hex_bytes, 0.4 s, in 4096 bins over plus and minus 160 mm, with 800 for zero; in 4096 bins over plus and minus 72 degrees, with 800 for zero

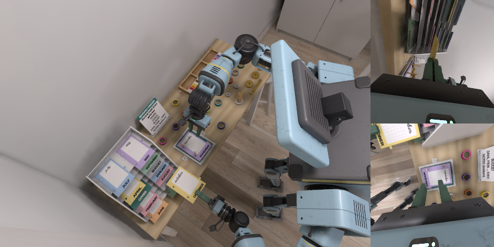R -44 1010 462, -15 97 -21, -81 0 58, 30. L -39 1111 207, -81 -1 59, 0 -100 -2, 2. Base. Camera 1224, -8 89 45, 100 9 0

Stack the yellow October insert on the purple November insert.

800800800800800800BA43847B28E98038047FDF92800800800
